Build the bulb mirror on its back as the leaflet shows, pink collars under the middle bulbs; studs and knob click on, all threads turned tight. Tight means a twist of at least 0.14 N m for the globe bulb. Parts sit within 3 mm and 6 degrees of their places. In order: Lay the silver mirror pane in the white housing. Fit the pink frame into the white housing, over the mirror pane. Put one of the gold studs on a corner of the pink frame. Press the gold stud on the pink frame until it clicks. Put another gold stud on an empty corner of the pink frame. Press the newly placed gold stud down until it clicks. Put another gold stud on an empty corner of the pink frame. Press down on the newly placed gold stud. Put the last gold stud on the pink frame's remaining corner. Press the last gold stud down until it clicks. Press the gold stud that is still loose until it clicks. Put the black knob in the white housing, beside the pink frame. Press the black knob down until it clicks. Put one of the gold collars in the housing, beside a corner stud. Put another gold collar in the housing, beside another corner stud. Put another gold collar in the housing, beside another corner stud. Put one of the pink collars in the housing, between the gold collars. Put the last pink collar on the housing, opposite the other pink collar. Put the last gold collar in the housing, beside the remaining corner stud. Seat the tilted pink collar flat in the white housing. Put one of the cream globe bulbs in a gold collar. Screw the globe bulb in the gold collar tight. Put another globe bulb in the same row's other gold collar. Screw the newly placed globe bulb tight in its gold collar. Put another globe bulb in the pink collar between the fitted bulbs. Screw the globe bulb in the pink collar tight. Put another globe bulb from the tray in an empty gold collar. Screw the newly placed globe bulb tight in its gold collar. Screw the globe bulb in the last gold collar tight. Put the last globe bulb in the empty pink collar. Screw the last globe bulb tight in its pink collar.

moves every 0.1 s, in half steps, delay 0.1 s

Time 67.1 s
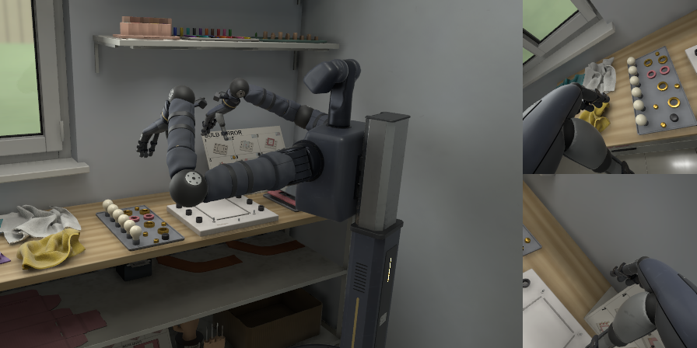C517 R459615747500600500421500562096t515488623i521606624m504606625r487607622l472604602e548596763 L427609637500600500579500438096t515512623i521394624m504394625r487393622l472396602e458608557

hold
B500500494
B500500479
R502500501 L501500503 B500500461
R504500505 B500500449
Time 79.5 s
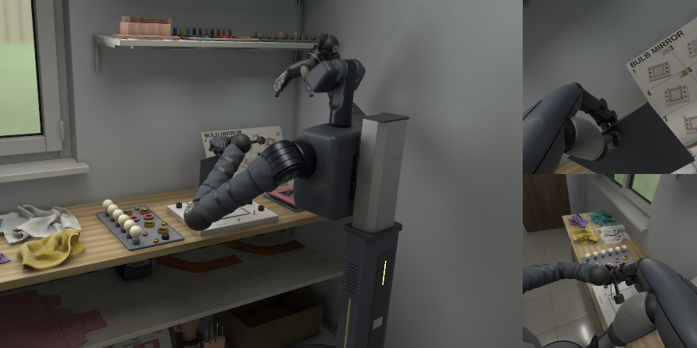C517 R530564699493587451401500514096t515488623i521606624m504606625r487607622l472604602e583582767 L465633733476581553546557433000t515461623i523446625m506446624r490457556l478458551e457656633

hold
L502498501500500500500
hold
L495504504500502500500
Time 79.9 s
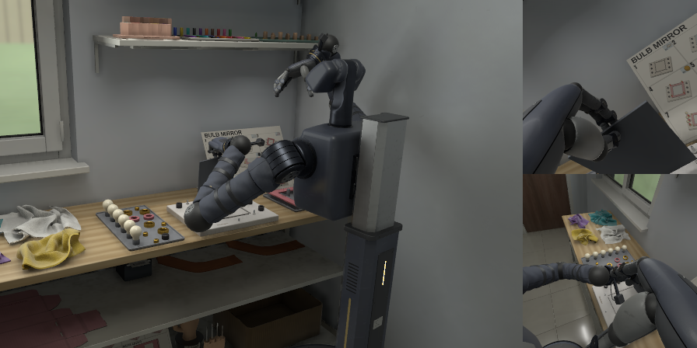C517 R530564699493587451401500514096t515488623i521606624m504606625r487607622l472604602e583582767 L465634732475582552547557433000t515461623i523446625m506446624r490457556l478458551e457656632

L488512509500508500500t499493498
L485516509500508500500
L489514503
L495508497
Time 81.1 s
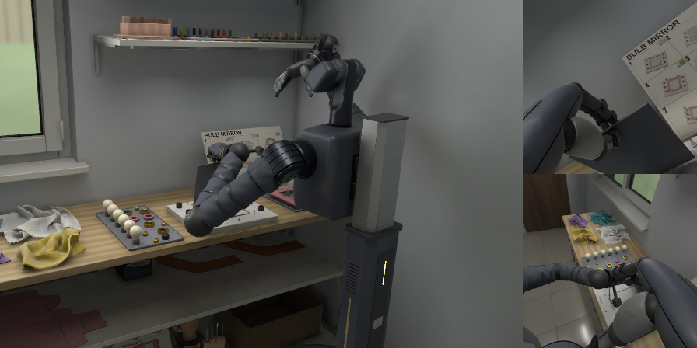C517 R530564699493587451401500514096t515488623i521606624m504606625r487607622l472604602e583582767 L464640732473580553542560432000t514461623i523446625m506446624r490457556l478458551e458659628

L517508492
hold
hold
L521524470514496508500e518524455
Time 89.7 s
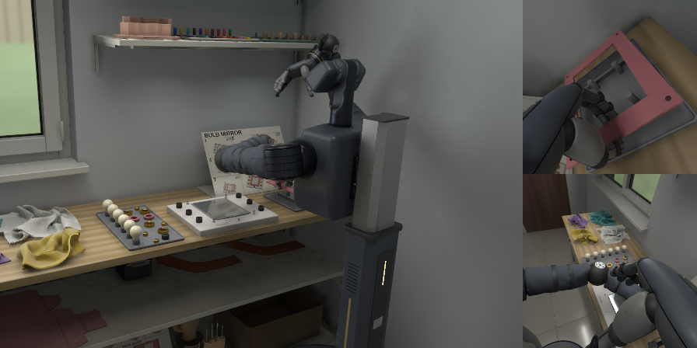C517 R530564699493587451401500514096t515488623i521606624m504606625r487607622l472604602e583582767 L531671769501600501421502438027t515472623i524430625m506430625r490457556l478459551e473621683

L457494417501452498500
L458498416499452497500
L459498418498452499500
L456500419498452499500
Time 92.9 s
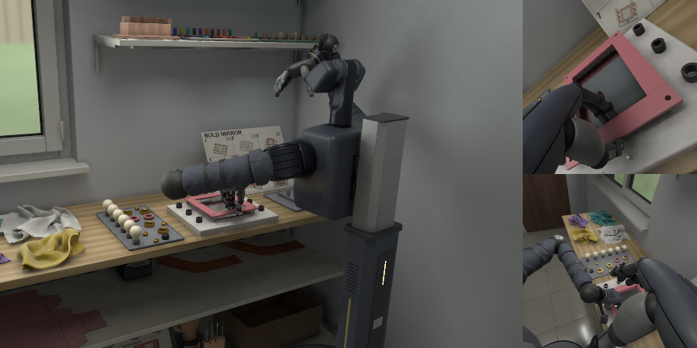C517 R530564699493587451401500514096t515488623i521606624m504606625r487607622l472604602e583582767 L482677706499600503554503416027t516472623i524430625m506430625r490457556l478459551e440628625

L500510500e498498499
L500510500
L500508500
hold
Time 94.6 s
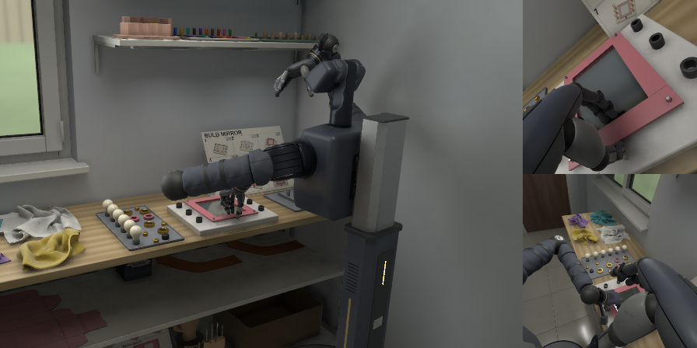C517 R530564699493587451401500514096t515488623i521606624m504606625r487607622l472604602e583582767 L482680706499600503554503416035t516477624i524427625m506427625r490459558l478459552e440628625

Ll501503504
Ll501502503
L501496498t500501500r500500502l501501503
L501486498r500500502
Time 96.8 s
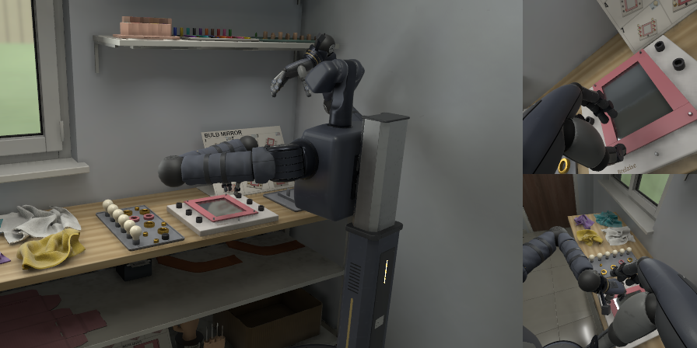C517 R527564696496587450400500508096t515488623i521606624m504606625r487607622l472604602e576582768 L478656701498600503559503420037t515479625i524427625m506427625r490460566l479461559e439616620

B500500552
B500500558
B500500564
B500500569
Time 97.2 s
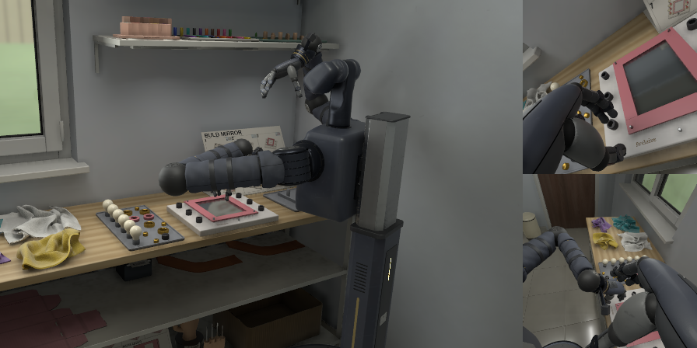C517 R520564690503587450400500495096t515488623i521606624m504606625r487607622l472604602e556582767 L471656688498600503569503428037t515479625i524427625m506427625r490460566l479461559e443616599

B500500573
B500500577
R501500498 B500500579
L499498497 B500500581
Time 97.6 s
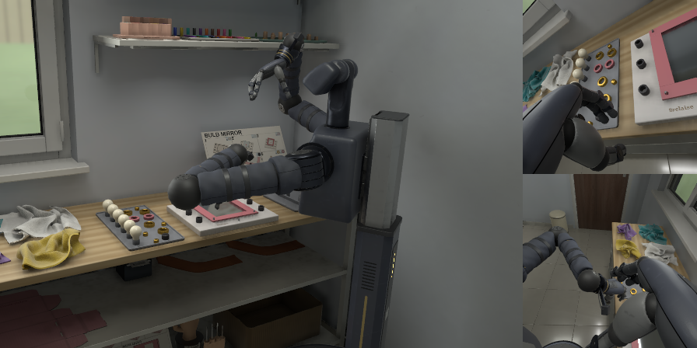C517 R509564675515587452404500471096t515488623i521606624m504606625r487607622l472604602e528582760 L462656662497600502585503447037t515479625i524427625m506427625r490460566l479461559e456616572

B500500581
B500500581
L502500501500498500500 B500500579
B500500577
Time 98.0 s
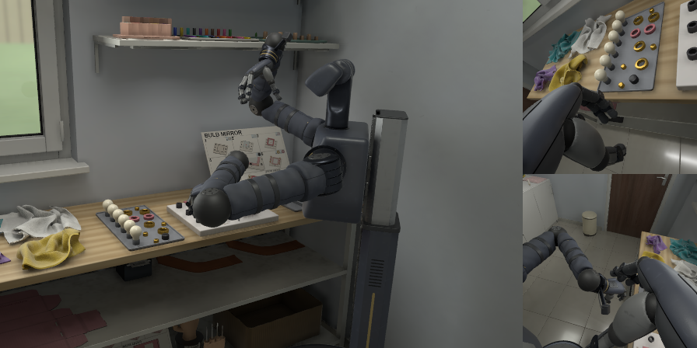C517 R502564658526587458415500448096t515488623i521606624m504606625r487607622l472604602e500582745 L460656633497600502595503470037t515479625i524427625m506427625r490460566l479461559e476616545

B500500574
L500500500 B500500571
B500500566
B500500560
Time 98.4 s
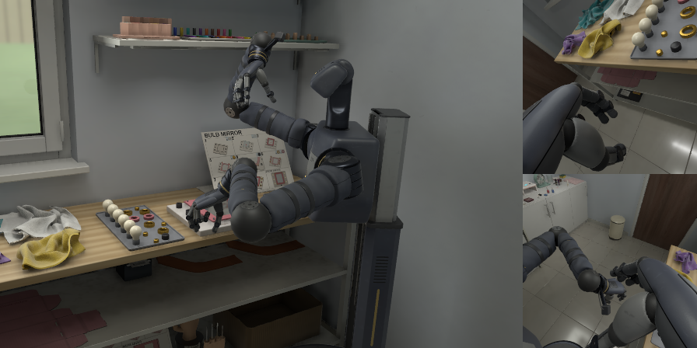C517 R500564642535587465429500430096t515488623i521606624m504606625r487607622l472604602e478582726 L465656608497600501600503493037t515479625i524427625m506427625r490460566l479461559e500616525

B500500553
B500500546
B500500539
L499500502 B500500531
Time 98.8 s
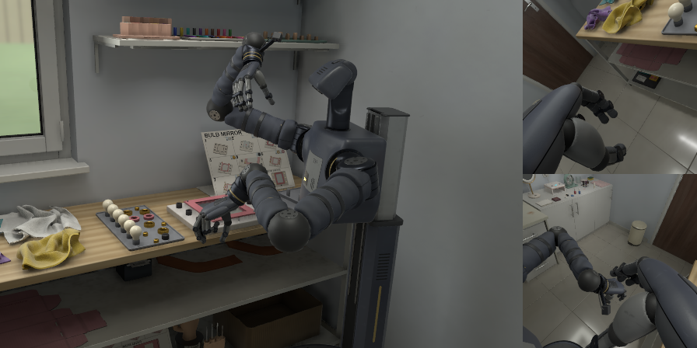C517 R501564630540587471441500419096t515488623i521606624m504606625r487607622l472604602e465582709 L472656590497600500599503510037t515479625i524427625m506427625r490460566l479461559e520616515

L499500502500502500500 B500500523
B500500515
R501500503 L500498504
B508500495
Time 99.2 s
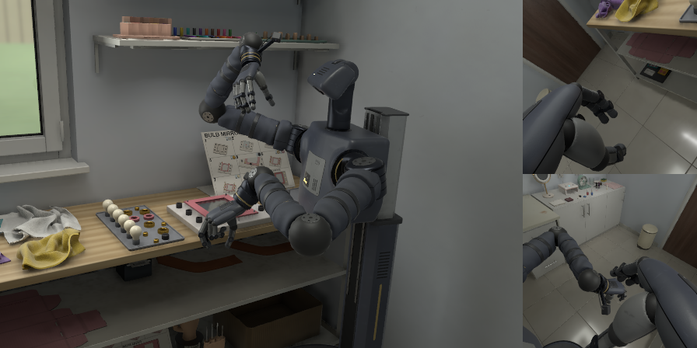C517 R502564624542587474448500415096t515488623i521606624m504606625r487607622l472604602e460582700 L475656583497600500599503517037t515479625i524427625m506427625r490460566l479461559e530616511

L499500502 B522500483
B537499472
R484502499 L489506498 B548499465
B553498462
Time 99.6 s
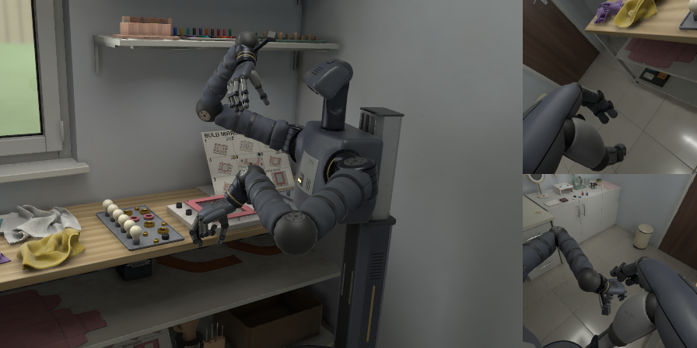C517 R497563625541587473445500416096t515488623i521606624m504606625r487607622l472604602e454582703 L469655585496600500599504514037t515479625i524427625m506427625r490460566l479461559e516616511

B551498463
B543499469
B531499480
B515500489
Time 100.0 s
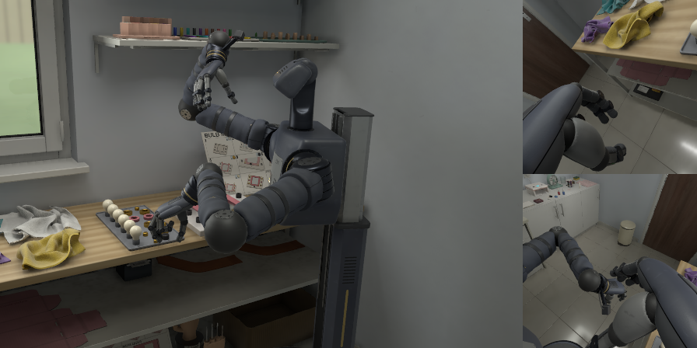C517 R470564629538587468436500424096t515488623i521606624m504606625r487607622l472604602e441582710 L438656592497600501600503502037t515479625i524427625m506427625r490460566l479461559e481616512

R508498498 B503500495
B498500493
B499500485
B500500476
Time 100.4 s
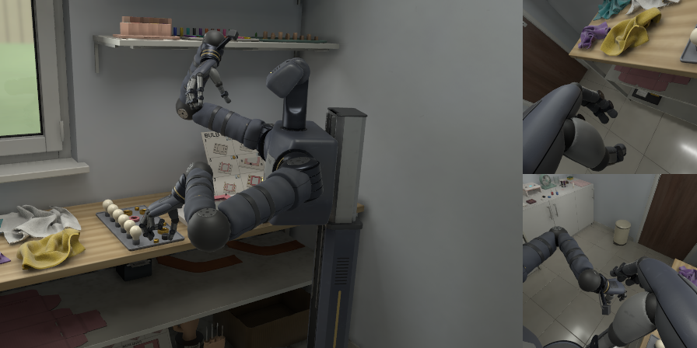C517 R467563630537587467433500425096t515488623i521606624m504606625r487607622l472604602e439582712 L434656594497600501600503499037t515479625i524427625m506427625r490460566l479461559e474616513

B500500468
B500500461
L503498502 B500500455
B500500450
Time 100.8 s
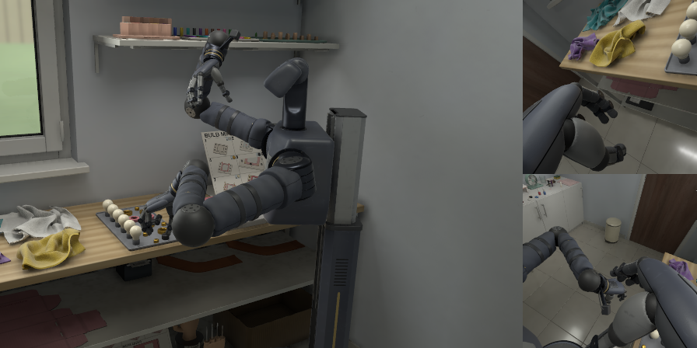C517 R466564636534587464427500432096t515488623i521606624m504606625r487607622l472604602e447582721 L430656604497600501599503490037t515479625i524427625m506427625r490460566l479461559e464616520

B500500444
B500500439
L499500502 B500500434
R503500502500502500500 B500500430
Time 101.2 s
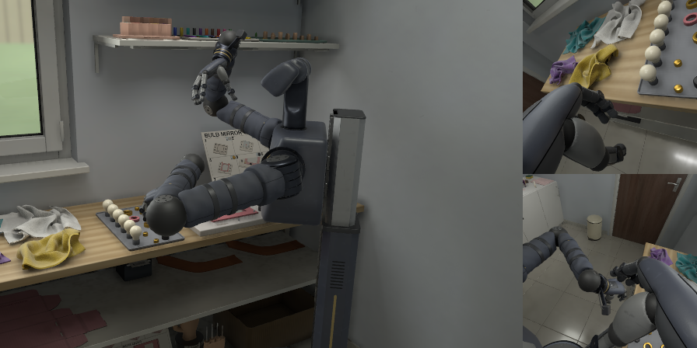C517 R468564649527587458416500445096t515488623i521606624m504606625r487607622l472604602e463582735 L427656623497600502596503473037t515479625i524427625m506427625r490460566l479461559e446616534

B500500426
B500500423
B500500421
B500500419
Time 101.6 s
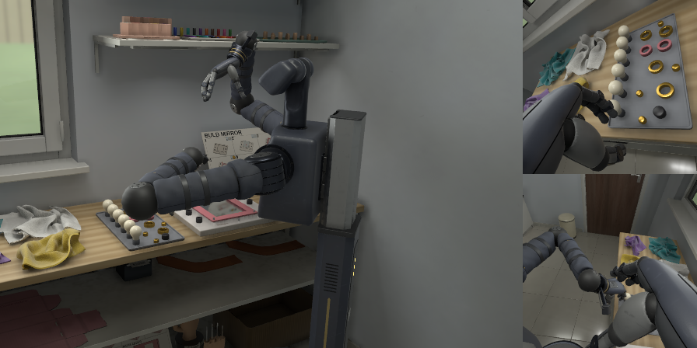C517 R473564662518587454407500463096t515488623i521606624m504606625r487607622l472604602e488582750 L428656645497600502589503455037t515479625i524427625m506427625r490460566l479461559e426616558

B500500417
B500500417
B500500417
B500500418
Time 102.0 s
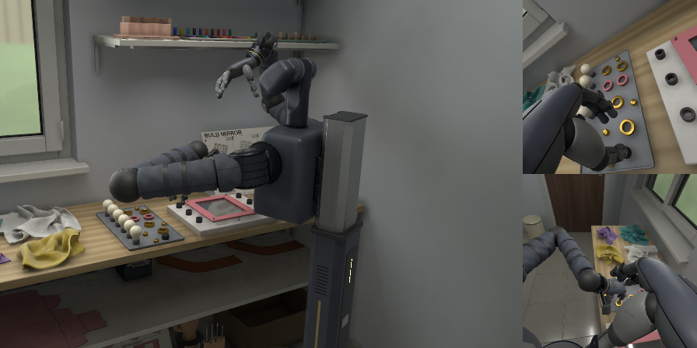C517 R484564679505587450400500491096t515488623i521606624m504606625r487607622l472604602e519582759 L436656675498600503573503432037t515479625i524427625m506427625r490460566l479461559e411616589

B500500420
B500500422
B500500425
B500500429
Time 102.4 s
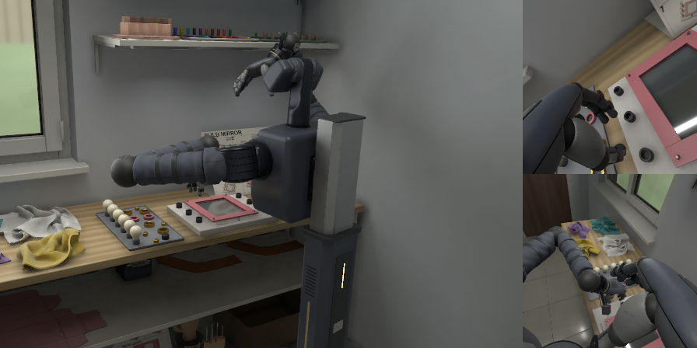C517 R496564690494587451401500512096t515488623i521606624m504606625r487607622l472604602e551582760 L447656697499600503556503418037t515479625i524427625m506427625r490460566l479461559e404616621

B500500433
B500500437
B500500442
B500500448
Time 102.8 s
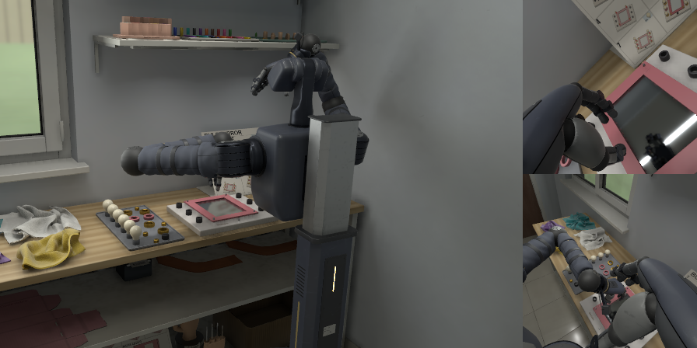C517 R511564699482587453407500536096t515488623i521606624m504606625r487607622l472604602e577582754 L465656717499600503535503406037t515479625i524427625m506427625r490460566l479461559e405616650

B500500455
R498500499 B500500461
L498500499 B500500468
B500500474
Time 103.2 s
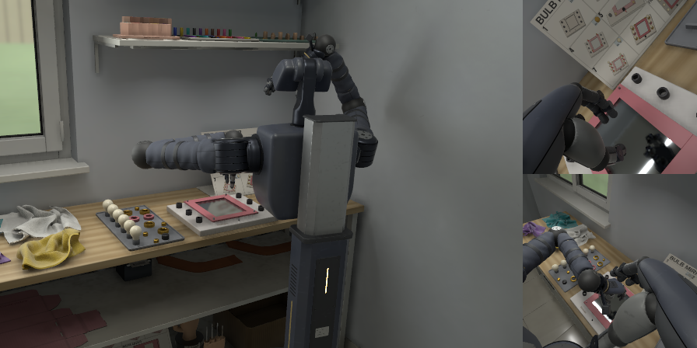C517 R521564702476587456413500549096t515488623i521606624m504606625r487607622l472604602e594582748 L478656726500600503521503402037t515479625i524427625m506427625r490460566l479461559e409616669

B500500482
R498500499500498500500 L499500497 B500500489
hold
L498500499
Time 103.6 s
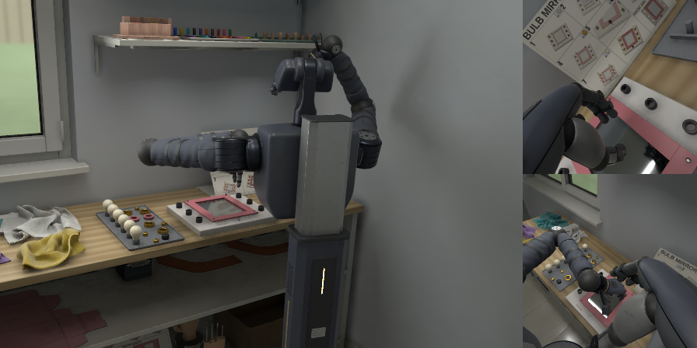C517 R525564703473587458415500553096t515488623i521606624m504606625r487607622l472604602e601582744 L484656730500600503515503401037t515479625i524427625m506427625r490460566l479461559e411616676

hold
hold
hold
R500496500 L500496500
R500488500e500488500 L500488500e500488500
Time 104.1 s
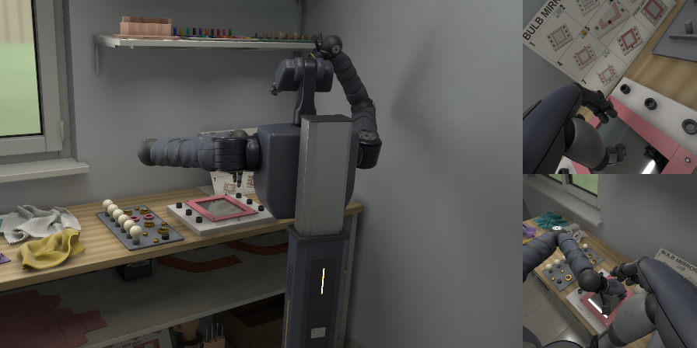C517 R525564703474587458415500553096t515488623i521606624m504606625r487607622l472604602e601582744 L484656730500600503515503401037t515479625i524427625m506427625r490460566l479461559e411616676

R500478500e500478500 L500476500e500476500
R501468498e500468500 L500466500e500466500
R501458498e498458499 L501458498e500460500
R500448500e498450499 L500448500e502454501
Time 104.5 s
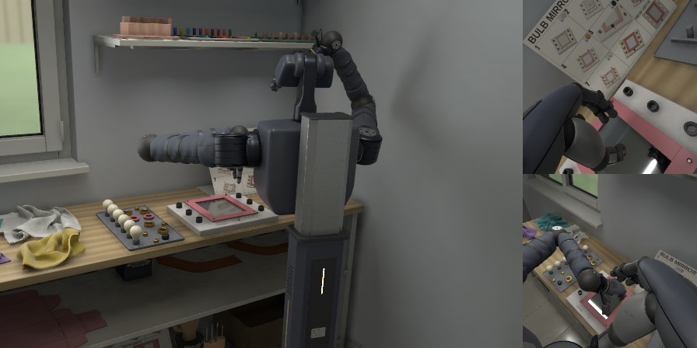C517 R525560703474587458415500553096t515488623i521606624m504606625r487607622l472604602e601578744 L484652730500600503515503401037t515479625i524427625m506427625r490460566l479461559e411612676

R500450500e498452499 L500450500e500454500
R501454498e500456500 L500454500e500456500
R500458500e500458500 L500458500e500458500
R500460500e500458500 L500458500e500458500
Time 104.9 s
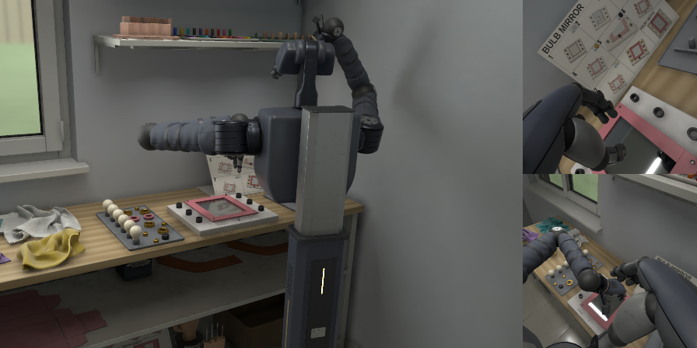C517 R525549703474587458415500553096t515488623i521606624m504606625r487607622l472604602e600567744 L484641730500600503515503401037t515479625i524427625m506427625r490460566l479461559e411602676

R500460500e500458500 L500460500e500458500
R500458500e500458500 L500458500e500458500
R500458500e500458500 L501458498e500458500
R498458499e500458500 L501458498e500458500
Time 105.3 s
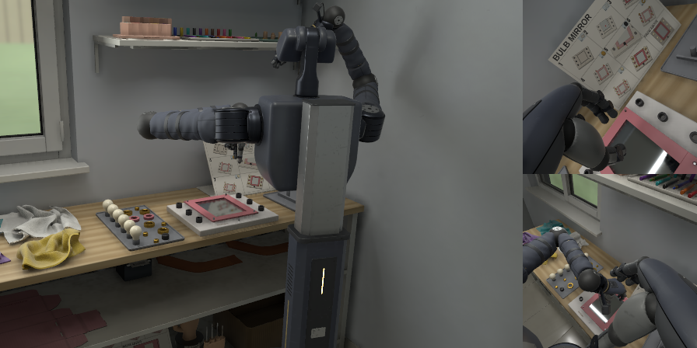C517 R525540703474587458415500553096t515488623i521606624m504606625r487607622l472604602e600558744 L484632730500600503515503401037t515479625i524427625m506427625r490460566l479461559e411592676

R498460499e500458500 L500460500e500458500
R501458498e500458500 L500458500e500458500
R501456498e500458500 L500456500e500458500
R500458500e500460500 L500458500e500458500
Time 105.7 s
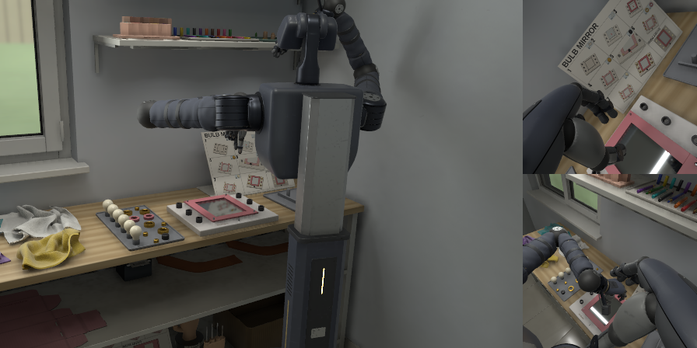C517 R525529703474587458415500553096t515488623i521606624m504606625r487607622l472604602e600548744 L484621730500600503516503401037t515479625i524427625m506427625r490460566l479461559e411583676

R500460500e500460500 L500460500e500460500
R500462500e500462500 L500462500e500460500
R500464500e502464501 L500464500e500462500
R500472500e503468502 L500470500e501466498
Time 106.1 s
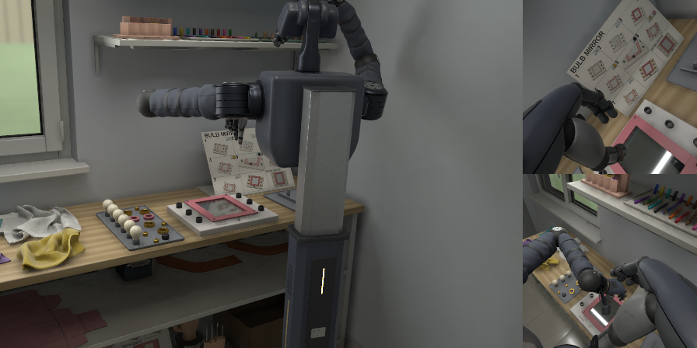C517 R525520703474587458415500553096t515488623i521606624m504606625r487607622l472604602e600539744 L484612730500600503515503401037t515479625i524427625m506427625r490460566l479461559e411574676

R500482500e503478502 L500482500e501478498
hold
hold
hold
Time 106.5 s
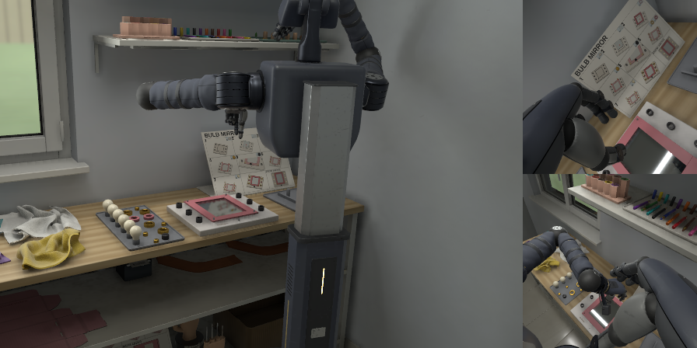C517 R525516703474587458415500553096t515488623i521606624m504606625r487607622l472604602e601535744 L484608730500600503516503401037t515479625i524427625m506427625r490460566l479461559e411569676

hold
hold
R501498498 L501498498
Lt500504501i499494501m500505497
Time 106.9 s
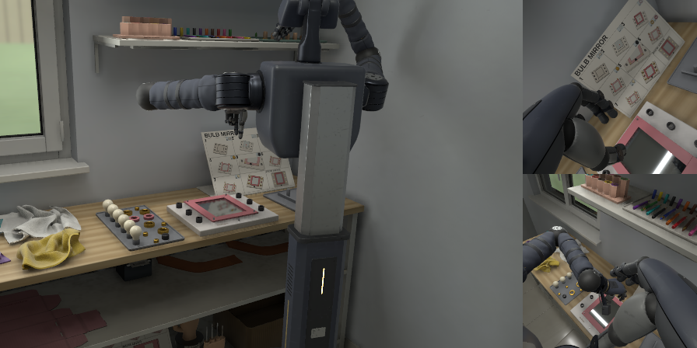C517 R525516703474587458415500553096t515488623i521606624m504606625r487607622l472604602e601535744 L484608730500600503516503401037t515479625i524427625m506427625r490460566l479461559e411569676

Lt500515502i497483502m499520485
Lt500525500i495474500m499526469
Lt500527497i494475497m500522457
Li494485496m501510469
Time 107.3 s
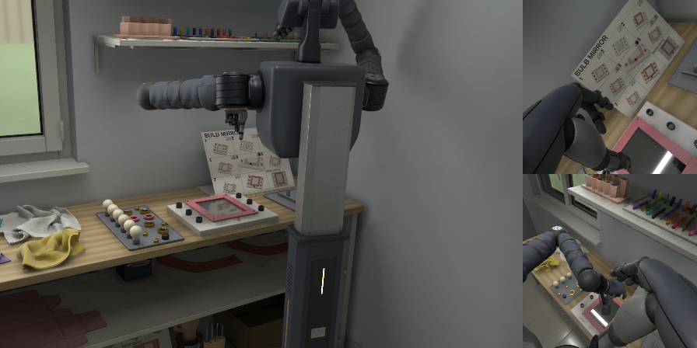C517 R525516703474587458415500553096t515488623i521606624m504606625r487607622l472604602e601535744 L484608730500600503515503401050t515494626i521410627m505447609r490460566l479461559e411569676

hold
Lm501500494
hold
hold
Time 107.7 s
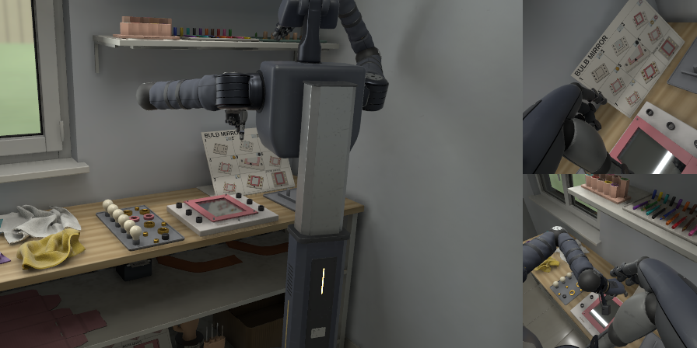C517 R525516703474587458415500553096t515488623i521606624m504606625r487607622l472604602e601535744 L484608730500600503515503401071t515511623i515395624m506457577r490460566l479461559e411569676

Lm500500499
Le503512499
Le508538498
Le509552496
Le517560496
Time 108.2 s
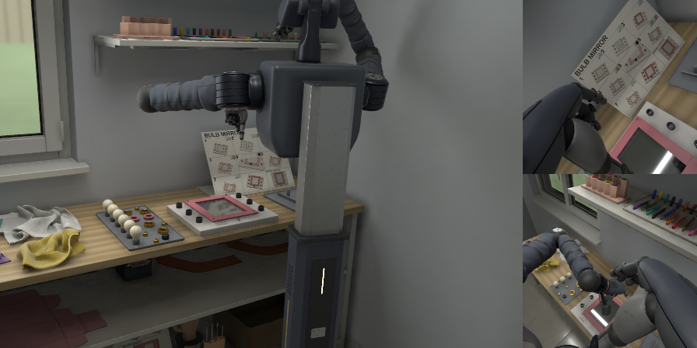C517 R525516703474587458415500553096t515488623i521606624m504606625r487607622l472604602e601535744 L484608730500600503515503401071t515512623i515395623m506457575r490460566l479461559e412573676

Le519562495
Le521558496
Le524558496
Le518540497
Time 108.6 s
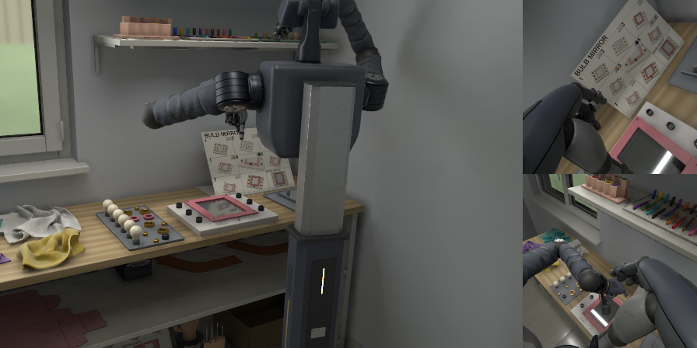C517 R525516703474587458415500553096t515488623i521606624m504606625r487607622l472604602e601535744 L484608730500600503515503401071t515512623i515395623m506457575r490460566l479461559e416586675

hold
hold
hold
hold
hold
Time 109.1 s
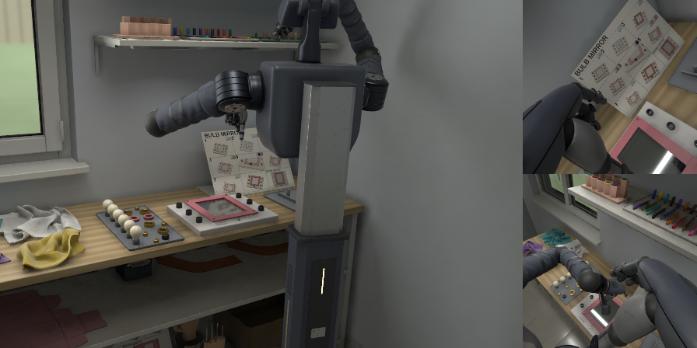C517 R525516703474587458415500553096t515488623i521606624m504606625r487607622l472604602e601535744 L484608730500600503515503401071t515512623i515395623m506457575r490460566l479461559e418591674

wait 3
L482512498500494500500t500488502i500513502
L463526499500486500500t500483502i500518502
L447538498500478500500t500484501i500516501
L437544499500474500500t500489500i500512500
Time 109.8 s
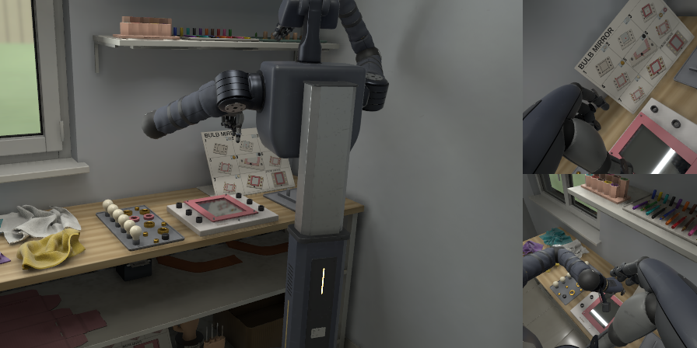C517 R525516703474587458415500553096t515488623i521606624m504606625r487607622l472604602e601535744 L480611730500600503520503402055t515502625i515406625m506457575r490460566l479461559e416592671

L433548501500474500500t500489500i500512500
L432548500500474500500t500486500i500512500
L433548499500472500500i500512500
L433548499499472502500t500491500i500511500
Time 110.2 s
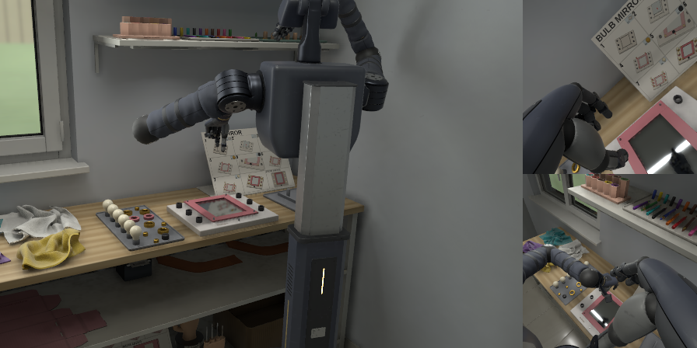C517 R525516703474587458415500553096t515488623i521606624m504606625r487607622l472604602e601535744 L466621730500600503539503408032t515486625i515422625m506457575r490460566l479461559e411593659

L433548499497472501500t500491500i500505500
L433548501500472500500t500501500
L433548501500472500500t501494498i501509498m500500499r500500499e490496470
L433548499500474500500t500497500i500502500m500499500r500500501
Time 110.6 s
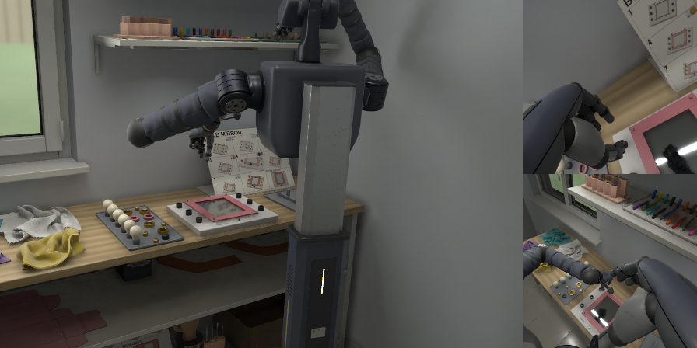C517 R525516703474587458415500553096t515488623i521606624m504606625r487607622l472604602e601535744 L449633730499600502560502420018t515477625i515431625m506457574r490460566l479461559e409594651

L433548499500474500500t501491499i501506499m500500499r499500500
L433548499500472500500t501485497i501512497m500500497r500500498l500500498
L433548499500472500500t500501500i499498500m500500501r500500501l500500501
L433548499500474500500m500500501r500500501l500500501
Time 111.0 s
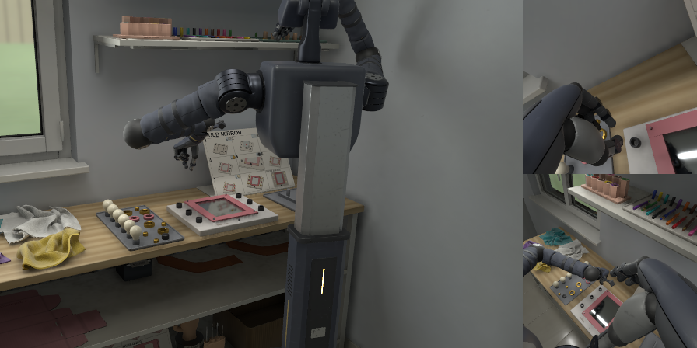C517 R525516703474587458415500553096t515488623i521606624m504606625r487607622l472604602e601535744 L434644729499600501575502434000t516465623i516443623m506457572r490460565l479461558e408594645

L434548500500474500500t499508502i499491502
L433548501500472500500
L433548501500472500500
L433548499500472500500e504506505
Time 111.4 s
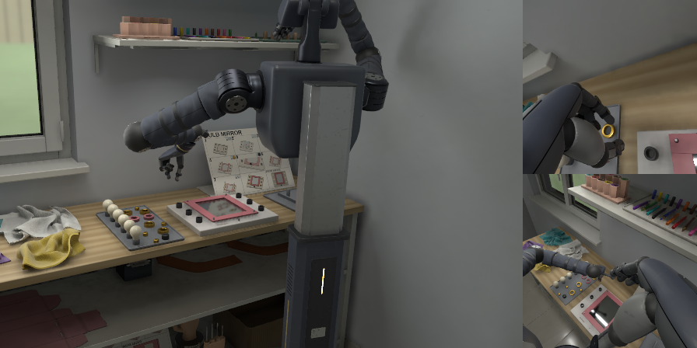C517 R525516703474587458415500553096t515488623i521606624m504606625r487607622l472604602e601535744 L419655729500600501587501451013t515473625i515434625m507456574r490460566l479461560e409596643

L433548499499474502500
L434546500500474500500
L434548500500472500500
L433548499500472500500
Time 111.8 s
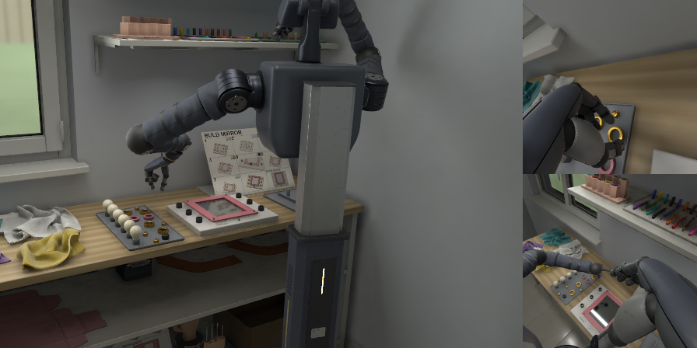C517 R525516703474587458415500553096t515488623i521606624m504606625r487607622l472604602e601535744 L404666729500600500596500470013t515473625i515434625m507456574r490460566l479461560e410598644

L434548500500474500500
L436544501500474500500
L446536500500478500500
L461528499500484500500
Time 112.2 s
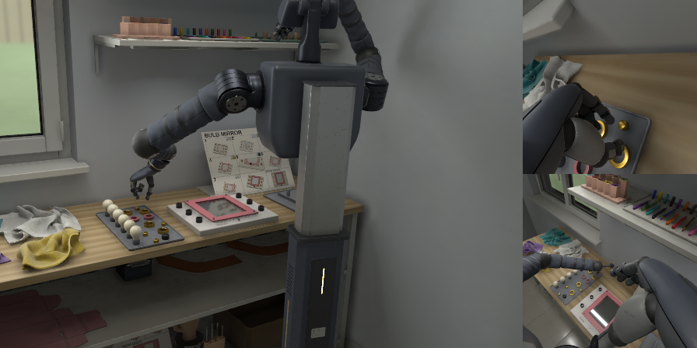C517 R525516703474587458415500553096t515488623i521606624m504606625r487607622l472604602e601535744 L391675729500600500599500488013t515473625i515434625m507456574r490460566l479461560e414602649

L479514499501492503500
hold
hold
L501500498500500500500
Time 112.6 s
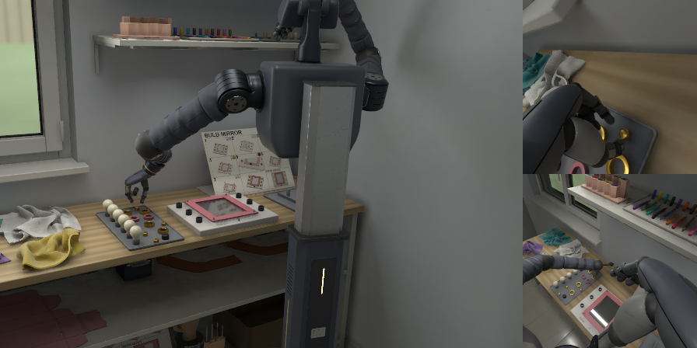C517 R525516703474587458415500553096t515488623i521606624m504606625r487607622l472604602e601535744 L386679729500600500600500495013t515473625i515434625m507456574r490460566l479461560e415604651

L500502500
L501512503
L502522504
L503528502
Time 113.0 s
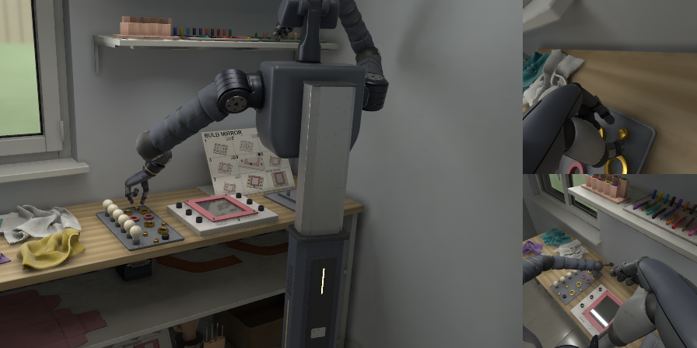C517 R525516703474587458415500553096t515488623i521606624m504606625r487607622l472604602e601535744 L386681729500600500600500496013t515473625i515434625m507456574r490460566l479461560e416604652

L502526501t500494500i500504500
L501520498t500493500
L503514499i500505500
L500508500t500495500i500505500
